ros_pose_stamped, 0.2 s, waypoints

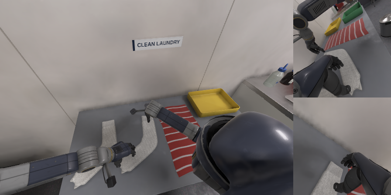R 498 -304 72, 1 -1 -100, 90 -44 2, 64, tips 15 7 124, 21 87 126, 4 86 125, -12 87 122, -28 89 109. L 330 -67 71, 0 -2 -100, -14 99 -2, 64, tips 15 -7 124, 21 -86 126, 4 -87 126, -12 -87 121, -27 -89 109. Base. Head -32 44. Camera 103 -45 706, 60 -38 -70, -53 -85 0
right_pose: {position: {x: 0.4979, y: -0.3036, z: 0.0715}, orientation: {x: 0.847, y: 0.531, z: 0.003, w: 0.008}}
right_gripper: {position: 0.0642}
right_thumb: {thumb_x: 0.0150, thumb_y: 0.0073, thumb_z: 0.1244}
right_index: {index_x: 0.0207, index_y: 0.0868, index_z: 0.1257}
right_middle: {middle_x: 0.0042, middle_y: 0.0861, middle_z: 0.1253}
right_ring: {ring_x: -0.0123, ring_y: 0.0874, ring_z: 0.1216}
right_little: {little_x: -0.0277, little_y: 0.0890, little_z: 0.1093}
left_pose: {position: {x: 0.3299, y: -0.0665, z: 0.0707}, orientation: {x: 0.072, y: -0.997, z: 0.009, w: 0.000}}
left_gripper: {position: 0.0639}
left_thumb: {thumb_x: 0.0151, thumb_y: -0.0074, thumb_z: 0.1244}
left_index: {index_x: 0.0210, index_y: -0.0860, index_z: 0.1257}
left_middle: {middle_x: 0.0041, middle_y: -0.0866, middle_z: 0.1257}
left_ring: {ring_x: -0.0123, ring_y: -0.0873, ring_z: 0.1215}
left_little: {little_x: -0.0274, little_y: -0.0889, little_z: 0.1093}
base: {forward: 0.0000, left: 0.0000, turn_left: 0.000}
head: {pan: -0.563, tilt: 0.774}

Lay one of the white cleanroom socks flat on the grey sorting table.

right_pose: {position: {x: 0.4989, y: -0.3042, z: 0.0587}, orientation: {x: 0.847, y: 0.531, z: 0.003, w: 0.008}}
right_thumb: {thumb_x: 0.0152, thumb_y: 0.0069, thumb_z: 0.1248}
right_index: {index_x: 0.0207, index_y: 0.0866, index_z: 0.1257}
right_middle: {middle_x: 0.0042, middle_y: 0.0859, middle_z: 0.1253}
right_ring: {ring_x: -0.0123, ring_y: 0.0872, ring_z: 0.1216}
right_little: {little_x: -0.0271, little_y: 0.0893, little_z: 0.1088}
left_pose: {position: {x: 0.3296, y: -0.0675, z: 0.0583}, orientation: {x: 0.072, y: -0.997, z: 0.009, w: 0.000}}
left_gripper: {position: 0.0641}
left_thumb: {thumb_x: 0.0153, thumb_y: -0.0071, thumb_z: 0.1244}
left_index: {index_x: 0.0210, index_y: -0.0862, index_z: 0.1257}
left_middle: {middle_x: 0.0041, middle_y: -0.0865, middle_z: 0.1258}
left_ring: {ring_x: -0.0124, ring_y: -0.0878, ring_z: 0.1215}
left_little: {little_x: -0.0277, little_y: -0.0898, little_z: 0.1088}
